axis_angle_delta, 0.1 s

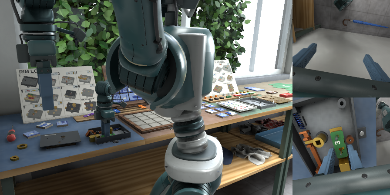R 332 -187 24, 0 -1 -100, -71 71 0, 30. L 252 299 319, -1 -1 -100, -64 76 0, 110. Base. Camera -84 737 452, 24 -94 -25, -97 -25 2

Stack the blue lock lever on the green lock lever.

right position: 0.2 -0.8 2.3; rotation: 0.01 -0.04 -1.00 2.0; gripper: 3.4
left position: 0.0 0.0 0.0
